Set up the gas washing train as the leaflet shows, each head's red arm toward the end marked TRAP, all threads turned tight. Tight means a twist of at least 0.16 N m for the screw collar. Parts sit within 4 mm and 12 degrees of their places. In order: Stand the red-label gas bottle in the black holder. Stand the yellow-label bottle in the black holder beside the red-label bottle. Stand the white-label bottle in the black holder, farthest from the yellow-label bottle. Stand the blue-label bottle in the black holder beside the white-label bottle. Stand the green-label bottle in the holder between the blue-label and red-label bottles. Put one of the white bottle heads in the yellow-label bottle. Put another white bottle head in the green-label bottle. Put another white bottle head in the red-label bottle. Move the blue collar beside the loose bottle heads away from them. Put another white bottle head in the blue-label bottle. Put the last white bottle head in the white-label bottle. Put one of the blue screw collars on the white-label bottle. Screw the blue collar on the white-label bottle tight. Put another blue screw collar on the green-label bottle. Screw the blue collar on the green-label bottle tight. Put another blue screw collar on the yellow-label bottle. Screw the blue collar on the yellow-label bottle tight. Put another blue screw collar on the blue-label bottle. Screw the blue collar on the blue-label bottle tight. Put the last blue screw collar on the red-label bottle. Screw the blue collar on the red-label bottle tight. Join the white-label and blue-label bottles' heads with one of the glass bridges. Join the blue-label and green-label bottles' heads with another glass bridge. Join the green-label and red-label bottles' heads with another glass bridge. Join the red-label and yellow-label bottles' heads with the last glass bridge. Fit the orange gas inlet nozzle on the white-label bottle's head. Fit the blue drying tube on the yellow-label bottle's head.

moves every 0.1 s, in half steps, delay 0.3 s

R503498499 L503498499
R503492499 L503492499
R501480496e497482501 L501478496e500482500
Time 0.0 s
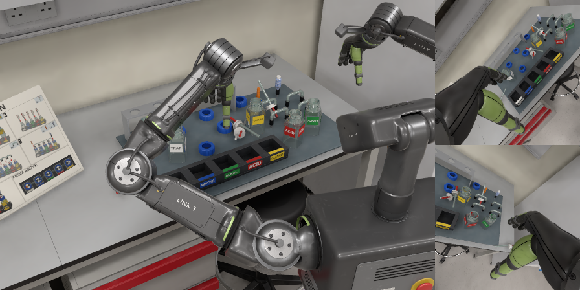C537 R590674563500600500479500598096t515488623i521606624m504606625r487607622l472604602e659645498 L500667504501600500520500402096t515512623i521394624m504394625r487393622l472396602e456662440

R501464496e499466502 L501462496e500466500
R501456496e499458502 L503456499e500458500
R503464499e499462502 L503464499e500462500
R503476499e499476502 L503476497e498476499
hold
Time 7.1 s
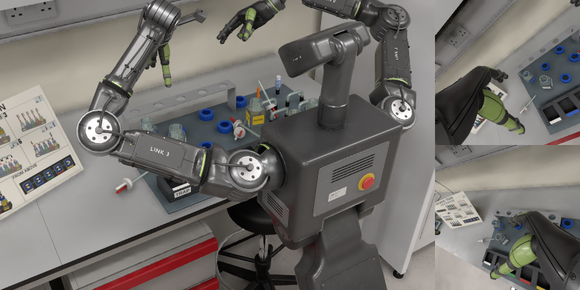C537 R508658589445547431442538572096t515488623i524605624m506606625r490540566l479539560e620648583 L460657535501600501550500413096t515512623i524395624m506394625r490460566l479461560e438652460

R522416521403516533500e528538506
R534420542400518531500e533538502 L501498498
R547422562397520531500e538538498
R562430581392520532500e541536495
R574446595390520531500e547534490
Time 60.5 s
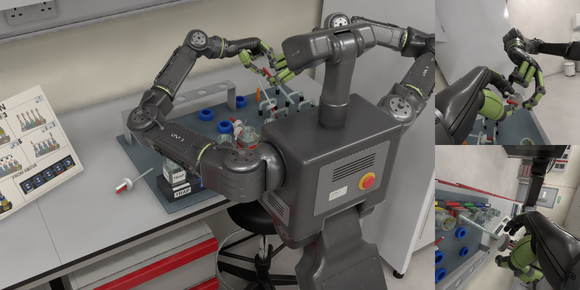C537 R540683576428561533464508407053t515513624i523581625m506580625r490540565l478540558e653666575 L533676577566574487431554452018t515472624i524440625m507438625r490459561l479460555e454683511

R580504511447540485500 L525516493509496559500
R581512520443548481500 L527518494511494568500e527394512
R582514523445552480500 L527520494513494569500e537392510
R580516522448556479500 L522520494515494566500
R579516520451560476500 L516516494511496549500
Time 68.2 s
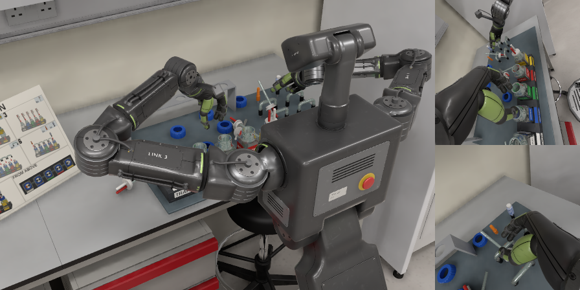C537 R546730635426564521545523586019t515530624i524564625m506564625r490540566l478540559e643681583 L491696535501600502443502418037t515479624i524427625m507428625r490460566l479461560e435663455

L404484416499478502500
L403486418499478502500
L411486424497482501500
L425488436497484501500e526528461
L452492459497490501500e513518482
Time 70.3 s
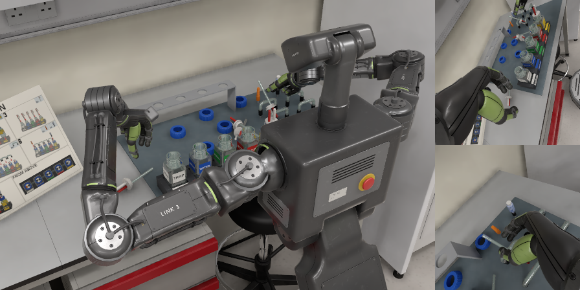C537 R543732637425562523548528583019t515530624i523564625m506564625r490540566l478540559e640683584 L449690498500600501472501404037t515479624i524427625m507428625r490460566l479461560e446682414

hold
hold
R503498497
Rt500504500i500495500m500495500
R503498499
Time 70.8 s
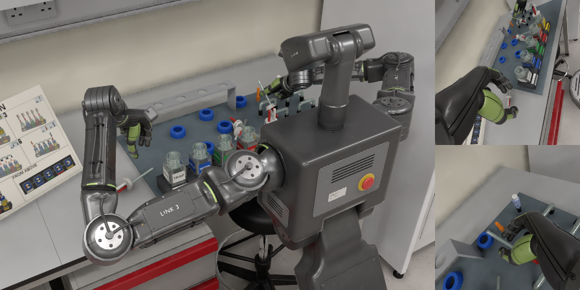C537 R538737639425562523548528583019t515530624i523564625m506564625r490540566l478540559e634685586 L449690498500600501472501404037t515479624i524427625m507428625r490460566l479461560e446682414

R505498498i500495500m500495500
R509494491504502502500t500503500i500495500m500495500
R510490483509502504500t500503500i500495500m500495500
R510490478513500506500i500495500m500495500
R508488477514500508500t500503501i500494500m500494500
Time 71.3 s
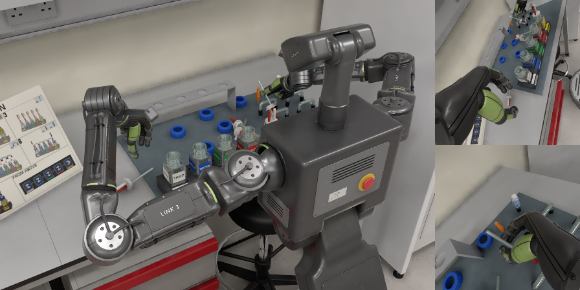C537 R539737639425562523548528583011t515534624i523559625m506559625r490540566l478540559e635685586 L449690498500600501472501404037t515479624i524427625m507428625r490460566l479461560e446682414

R507482479512500507500t500503501
R506476485508500506500t500504500e519512491
R503464493i500498499m500499499e514510493
R502456501502500501500t500506498i500497499m500497499e508500497
R498444505t501510496i499495498m500496497r500500497l501500498e502490501
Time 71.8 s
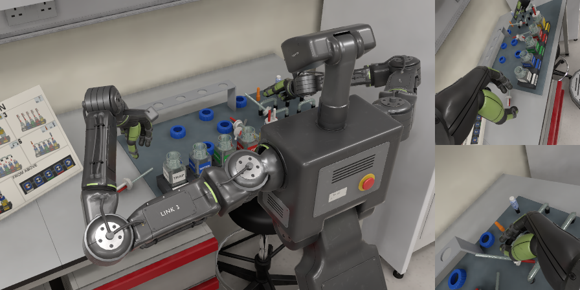C537 R540734634422555529548522585000t515538625i524552626m506551626r490540566l478540559e639687584 L449690498500600501472501404037t515479624i524427625m507428625r490460566l479461560e446682414

R497434507t501512496i498494498m500495497e497480503
R496430509t500503499i499498499m500499499r500500497l501501497e498472504
R496438509r500500497
R498464504l500500498
Rr500501498
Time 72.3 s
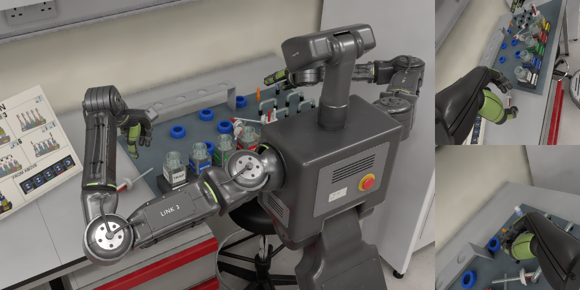C537 R540721635421553531547521586000t515542624i524550625m506549624r490540564l479540557e641686584 L449690498500600501472501404037t515479624i524427625m507428625r490460566l479461560e446682414

Rl500500499
R503498499
R506496496503498497500 L505500504t500496500i500504500m500505500
R530488482514486484500 L521510527503498499500
R557478466525474467500 L539524555i500504500m500505500
R578472453530464457500 L556534577503498497500t500497500i500504500m500505500
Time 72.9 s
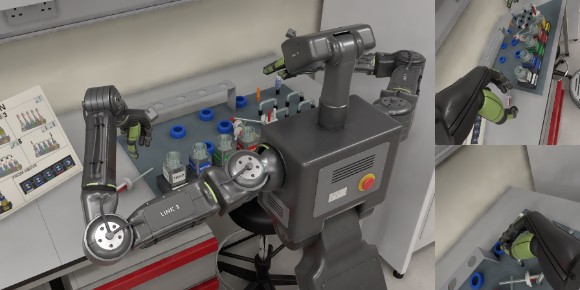C537 R539712636421554531547521586000t515541624i524550625m506550625r490541560l479540555e640683584 L449690498500600501472501404037t515479624i524427625m507428625r490460566l479461560e446682414

R584470448532458453500 L562538591506498496500t500497500i500504500
R587468447532454453500 L566542597506498496500t500497500i500504500
R584470448530450452500 L566544599507498494500t500497500
R580470448525448454500 L563542596509498495500t500499500i499500500m500501500l500500499e473472580
R577470449521448457500 L559540589508498497500i500501500m500499500e478474589
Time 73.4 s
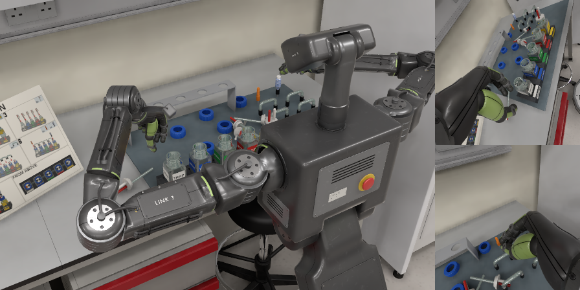C537 R555707626433570525525489596000t515541624i524550625m506550625r490541560l479540554e656679574 L459697515502600503474503404024t515474624i524434625m507436625r490460566l479461560e441678422

R574472452518448460500 L556536586508498497500t500498500m500501500e483480593
R570474455514448463500 L555538583507498494500t500497500m500502500r500499498l500499498e488488595
R572472455510446463500 L555536583506498496500t500499500m500501500r500499500l500500501e494488598
R573472454507444464500 L554536585506498496500m500499500l500500501
R574472452505440465500 L557538589508498497500i500499500
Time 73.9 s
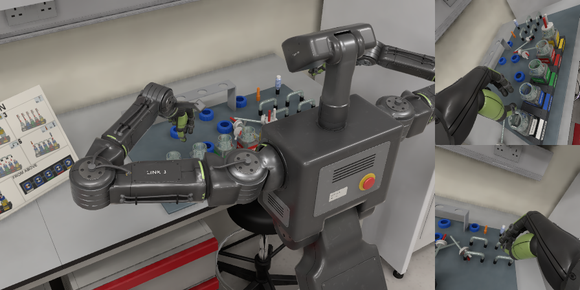C537 R578701613457589517469468590000t515541624i524550625m506550625r490541560l479540554e676679552 L475709541506600508475509404020t515472624i524436625m507436625r490460566l479461559e434671446

R579470450501434463500e503508488 L559542594508498497500
R580470448496434463500e498506505 L562544597507498494500
R572472451494438469500 L562544597507496494500
R557478460493450475500 L562542597509496495500
R532486477496472485500 L562540597508498497500e549530601
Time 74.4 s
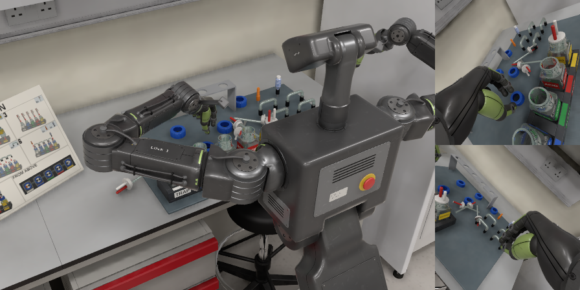C537 R599694600483598507419482556000t515541624i524550625m506550625r490541560l479540554e681682541 L491720566510599512477514404019t515471624i524436625m507436625r490459566l479461560e435671475

L562542597508498497500e557532598
L561542599509496495500e565542590
L561542599509496495500e574546585
L561542599508498497500e583544580
L555538592508498497500e584542568
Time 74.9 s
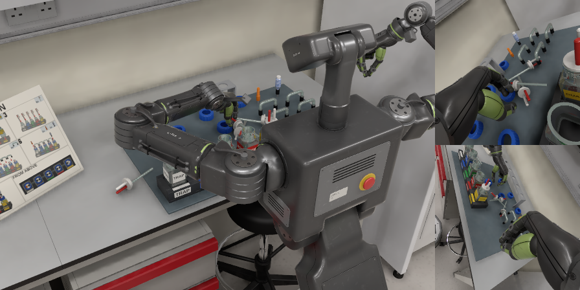C537 R612690592499600501403499524000t515541624i524550625m506550625r490541560l479540554e681682543 L508732593513598517479520404020t515471624i524436625m507436625r490459566l479461560e448679504

L543544571506498496500e572542549
L527536547505498498500e555532533
L511522520e527520512
Le508508501
hold
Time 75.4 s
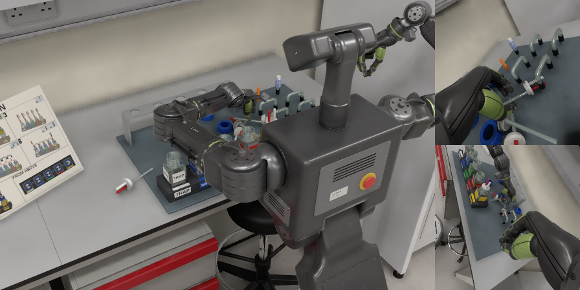C537 R612690592499600500403499524000t515541624i524550625m506550625r490541560l479540554e681682543 L524744619517596522482525405020t515471624i524436625m507436625r490459566l479461560e468690523

hold
hold
hold
R497498497 L498498499
hold
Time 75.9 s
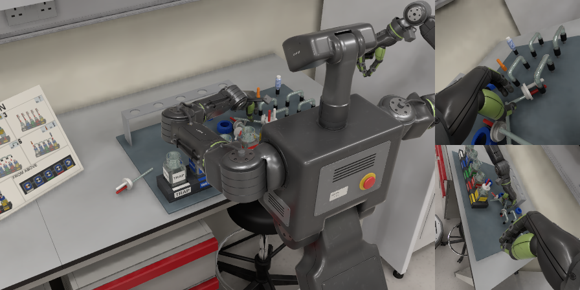C537 R612690592499600501403499524000t515541624i524550625m506550625r490541560l479540554e681681543 L525747621517596523482526405020t515471624i524436625m507436625r490459566l479461560e471692524

R497498497 L497498497
hold
hold
L502522501503500497500
L505542502506498496500
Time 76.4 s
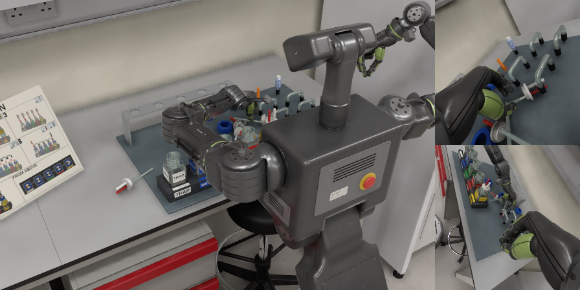C537 R612690592499600500403499525000t515541624i524550625m506550625r490541560l479540554e681681543 L525747622517596523482526405020t515471624i524436625m507436625r490459566l479461560e471692525

L504532500
hold
hold
L498502499t499501501
Ri500499500 Lt499497501i500504500m500505500
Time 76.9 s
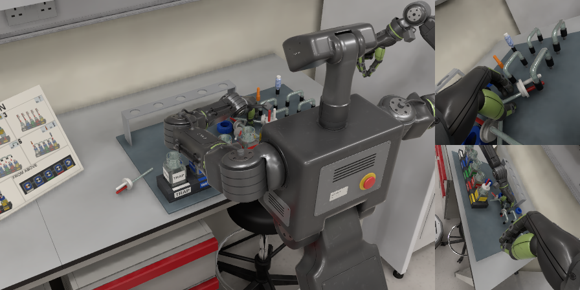C537 R612690592499600500403499524000t515541624i524550625m506550625r490541560l479540554e681681543 L526753622518595526484529406019t515470624i524436625m507436625r490459566l479461560e473698524

Rt500496500i501506501m500506501r500500501l500500501
Rt500483501i501517502m501515501r500500502l501499503 Lt500495500i500504500m500505500
Rt500474501i501528501m501527501 Lt500494499i500504500m500505500
Rt500478500i500519500m500520500r500500502l501499503 Lt500494499i500504500m500505500
Ri499513498m499515499r500500502l500500502 Lt499495500i500504500m500505500
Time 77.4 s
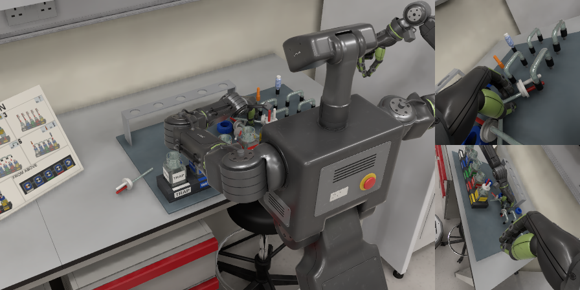C537 R612690592499600501403499524000t515539624i524553626m506553625r490541561l478540555e681681543 L526752622518595526484529406014t515469625i524439625m507441625r490459566l479461560e473697524

Rr500500502l500500502 Lt499501500i500505500m500501500
Rm500503500r500500502 Li500505500
Lt500497499i499501500m499503499
Rr500499501 Lt500492498i499501499m499505498r500500499l500500499
Lt501487497i498503498m499506498r500500497l500500497
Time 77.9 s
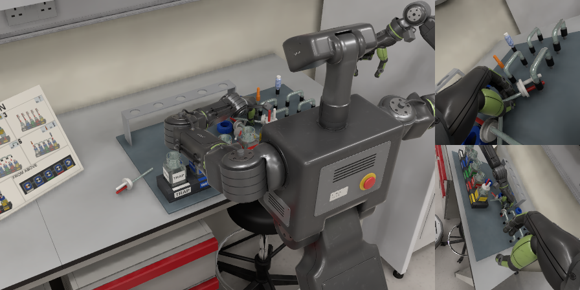C537 R612690592499600500403499524049t515515624i524578625m506579625r490541564l479539559e681681543 L526753623518595526484529406005t515465625i524444626m507445626r490459566l479461560e473698524

Lt501487496i499505498m500506497l501500497
R495498498499504502500 L496498498r500500497
R470496498495526507500 L491490505i499506498r500500497l501499498
R444494497488552512500 L485480513l500500498
R425494495485566515500 L485462513r499500497l500500498e505466513
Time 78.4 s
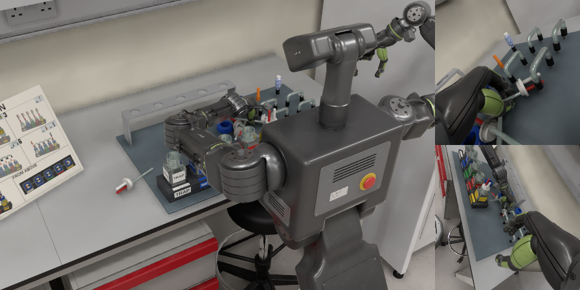C537 R612690592499600500403499525050t515514624i524579625m507579625r490540566l479539559e681681543 L526753622518595526484529406003t516463624i524444625m506446626r490459563l479461557e473698524

R419494495481572518500 L487444510t500493498l500500498
R418492497477574516500 L493410506t500497500i500501500m500501500r500499497l500499498
R418494497474574515500 L495382498t500499500i500500499l500499498
R417494496470574513500 L489370484500496496500l500499499e473428488
R418494497467572511500 L480380465499488487500t500500499i500501500m500501500r500499500e459432473
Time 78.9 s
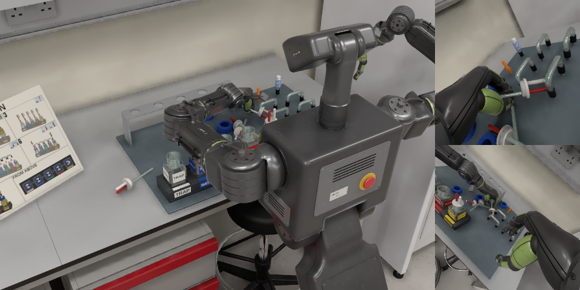C537 R594689592485598491430495571050t515514624i524579625m507579625r490540566l479539559e679680547 L523744626518595526484529406000t516457623i523447625m506449624r490460559l479460554e473691526

R418494497465570509500e424458582 L460412432499476473500t500498499l500500501e428466444
R417496496462570507500e413452578 L443446401496468459500t500497499i500502500m500502499e405502414
R417492496461570505500 L433462385493464451500t500496499l501500500e404520401
R417494496457568503500 L433470380490462449500t500495499i499503499m499503499r499499499l500499499e414528392
R420494497453564501500 L434474381488464449500t500494498m499503499r499499498l500499498e428522387
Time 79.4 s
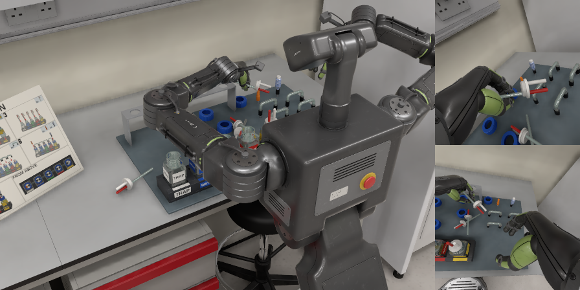C537 R571688592465591479489518598050t515514624i524579625m507579625r490540566l479539559e664671567 L517715616528591529500530405000t516458623i523447625m506449625r490458558l478459553e461676518

R422496498451562502500 L438476387485466450500t500493497
R422496498450562500500 L446478400483472453500m500503498
R419496499448560499500 L457482420486478463500i499504498
R419498499444556497500 L475490454490488478500t501493498
R419498499443552496500e414484512
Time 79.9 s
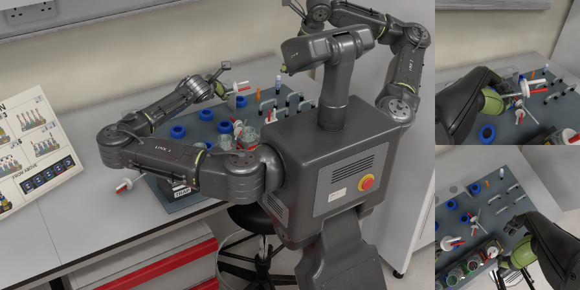C537 R548687591447579469544556570050t515514624i524579625m507579625r490540566l479539559e637661583 L500706585557574536543511410000t516457623i523447625m506450624r490457556l478458551e439681488

R421498500441550496500e417480505 L503500499t500495498i500502499m500502499
R424498499443546495500e422480498 Lt500499500i500501500m500501500
R432508492456534496500e433496499 Li500500501r500500501l501501501
R444514484473520497500 Lt500499500m500501500r500501502l501501502
R469512486487510499500 Li500501500
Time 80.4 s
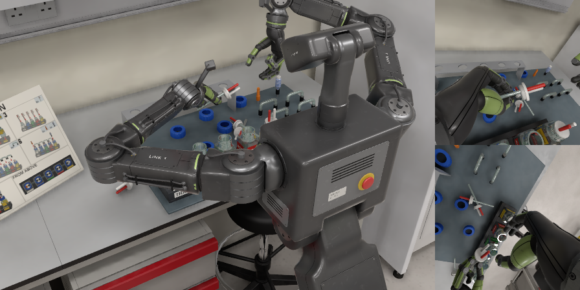C537 R525687590433563461568573503050t515514624i524579625m507579625r490540566l479539559e612656587 L496705577564568537550500413000t516457623i523447624m506450624r490457556l478458551e435682475

R492502494 Lt500498499i500502499
Lm500502499r500500501
hold
hold
hold
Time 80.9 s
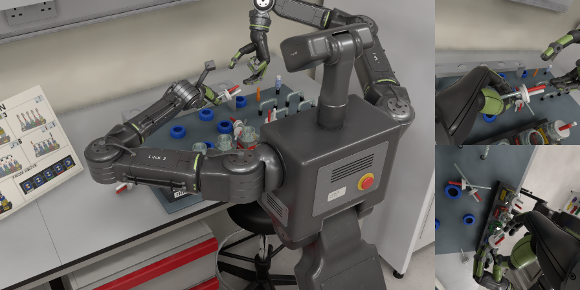C537 R514689588429558459569570481050t515514624i524579625m507579625r490540566l479539559e601657587 L496705577564568537550500413000t516458623i523447625m506450625r490458558l479459553e435682475

L494492489485512489500e498502495
L490486478470522478500e498512495
R500496496509492504500 L488480468463530470500t500496499e504532506
R493490490526474511500 L488478462455536463500t500495499i499502499m500502499r500500499e508538521
R489484486540460518500 L488476458451540457500t500494499i499503499m500503499r500499498l500499499
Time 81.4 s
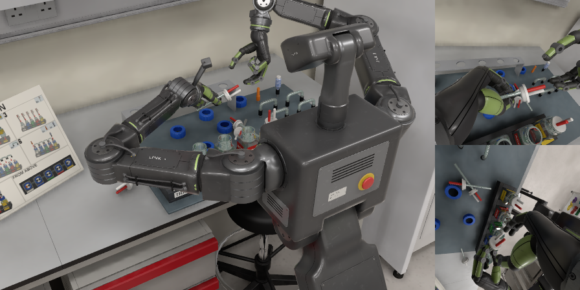C537 R514689588429558459568570481050t515514624i524579625m507579625r490540566l479539559e601657587 L495704575569567528545491411000t516458623i523447625m506450625r490458559l479459553e435682475

R490486483548452519500 L490480454450542450500t500493498l500499498
R488478482551450523500 L492476455452540446500t500492497i499504499m499504498r500499498
R488480482549448522500 L492480453453536444500
R488482482547446523500 L493482451453534442500t500492497i499505498m499505498
R488482482546446525500 L493484451454530440500
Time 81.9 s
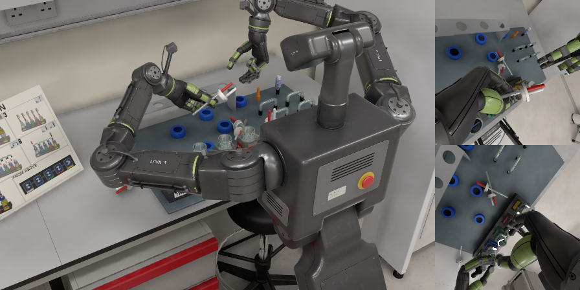C537 R512686585434562456557578525050t515514624i524579625m507579625r490540566l479539559e602653587 L492697563591534477500444417000t516457623i523447625m507450625r490457557l478458552e437689480

R488482484544446524500e521500498 L496484450454528440500
R488480484541444525500e522506501 L497484448453524438500
R488480482541444525500e523512503 L499484449455520439500e521580483
R488482482539444526500e522518505 L500484452459516445500r500500499e534600473
R488484482537444525500 L502490461466512454500e542600475
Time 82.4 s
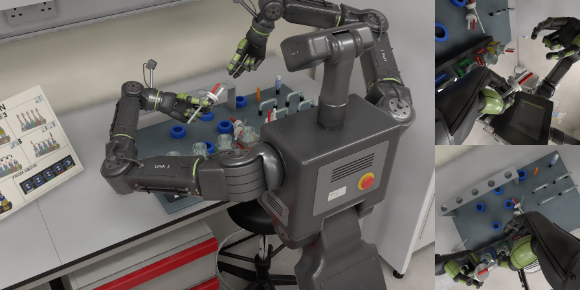C537 R508682581443568453513563576050t515514624i524579625m507579625r490540566l479539559e607652586 L490690549581468450444432452000t516456623i523448625m506451625r490457556l478458551e440699485

R488482484536442527500 L501494478482506477500e528558486
R488482484535440529500
R488484484534440528500 L502498501500502500500
R488484484533440530500
R488482482530438531500 L503498499
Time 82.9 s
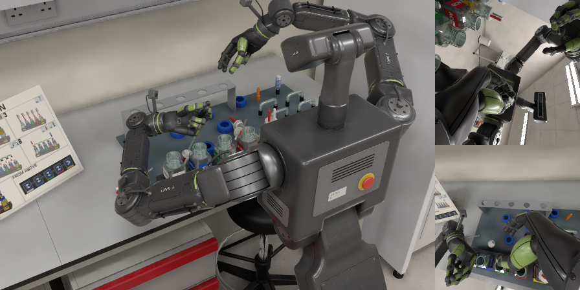C537 R504677576453572450454529584050t515514624i524579625m507579625r490540566l479539559e612656588 L488686540556428458417449476000t516456623i523448625m506451625r490457556l478458551e447720478

R488482482528438530500
R487482481528438530500 Lt500494498i500504499m500503498l500500499
R487484481527436532500 Lt500499500i500501500m500501499l501500500
R486484483526436531500 Lr500501502l501501502
R486484483523436532500 Lr500501503l501501503
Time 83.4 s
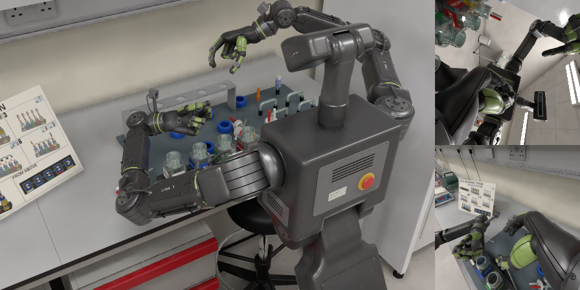C537 R501673572463576446412490547050t515514624i524579625m507579625r490540566l479539559e612668590 L488686540555428458417449477000t516456623i523448625m506451625r490457556l478458551e447721479

R487482481520434533500e428530494 Lr500501503
R487482481520434533500 Lr500500502l500500502
R489486484516448527500
R495494491507474514500 Lr500500501
R503498497
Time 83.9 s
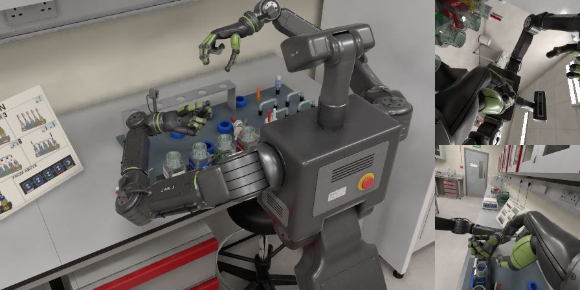C537 R497669567473578443411458484050t515514624i524579625m507579625r490540566l479539559e597680590 L488686540555428458417449477000t516458624i523448625m506450625r490458559l479459553e447721479

hold
R515500500501502498500 L497502501503502508500t500499500i500501500m501500500l501501501
R542508503506508492500 L471520500512506527500t500508501i501492501m501491501r500500502l500500501
R565512507508512486500 L453532501517510540500t499522501i503479501m501479501r500500503l501502503
R566510509507512488500 L460528502516508538500t499528500i501475500m500476500r499499503e482442531
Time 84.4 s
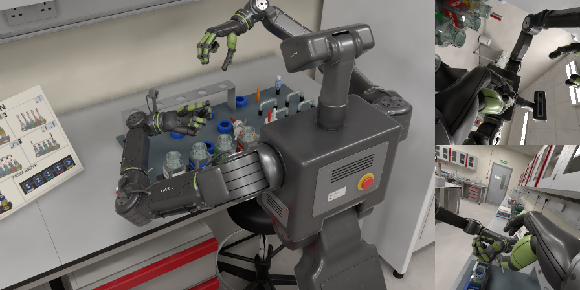C537 R496668566476578442419451467050t515514624i524579625m507579625r490540566l479539559e588682589 L488686540556429457417449477000t516458624i523448625m506450625r490458560l478459554e447721479

R556508507507510490500 L472520503512506532500i499481499m499479499r500500502l500501504e470418518
R551508503506508492500 L474518499511506529500i498490499m499487499r500500502l500500502e467398510
R548508501508508492500 L471518496512504527500m500494500e473392512
R552510506509510491500 L466522498511504529500r500501501e486398516
R571512507510514487500 L457530498514504541500r500501501e496406520
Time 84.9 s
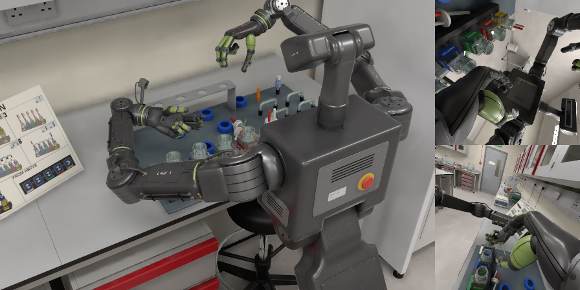C537 R511671568479584450412461472050t515514624i524579625m507579625r490540566l479539559e602681591 L478694541571454446435429474047t515485624i524422626m506423625r490458564l479461559e443707485

R592516510512518483500 L448536499519504552500e501428518
R606520512514520482500 L442540498522502560500r500501501
R614522513517522481500 L435546498523500567500
R620524511517524481500e611486462 L432550496524498570500
R620522511519526482500 L432550496524496570500
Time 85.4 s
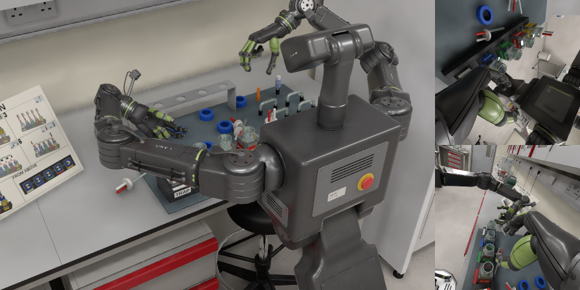C537 R530676571483590461405474481050t515514624i524579625m507579625r490540566l479539559e620680590 L466704540579491440464414465052t515487624i524420625m506419625r490459565l479461559e439682488

R619524513520526485500 L433550494526492569500
R619524513520526485500 L434550495529490568500e485476439
R619524513520526485500 L434554495529486568500
R619524513520526485500 L437554494529484568500
R608524513518524488500 L439556495531482564500
